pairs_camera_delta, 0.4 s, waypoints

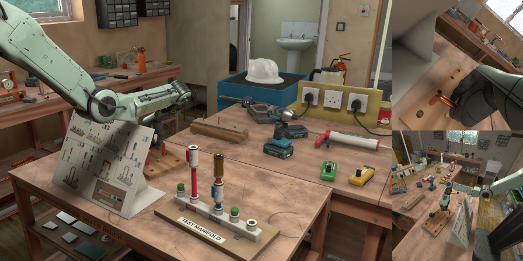R -164 56 1364, 2 93 37, -77 -22 60, 10, tips 19 39 148, 31 67 150, 8 68 150, -14 50 71. Base. Camera 1516, -2 -93 -37

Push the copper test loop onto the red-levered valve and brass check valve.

position x=+26 y=-26 z=-64 rotation rx=+0.1 ry=+12.0 rz=+4.7 grip=-10 thumb thumb_x=+2 thumb_y=+22 thumb_z=-8 index index_x=-2 index_y=-13 index_z=-5 middle middle_x=-1 middle_y=-11 middle_z=-5 ring ring_x=+0 ring_y=+1 ring_z=-3 | base forward=+0 left=+0 turn_left=+0.0
